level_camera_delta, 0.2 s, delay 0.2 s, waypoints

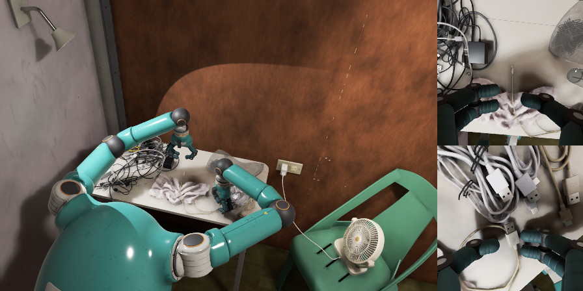R 80 1244 1014, 0 100 0, 47 0 -89, 27, tips 0 -22 129, 12 21 131, -12 21 131. L -95 1131 1184, 1 100 6, 98 0 -18, 27, tips 0 22 130, 12 -22 130, -12 -22 130. Camera 1249, 4 66 75, 100 -6 0

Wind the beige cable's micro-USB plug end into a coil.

R505454498500500500500t500499501i500500500m500501500 L503517503500500500499t500500500i500500500m500500500
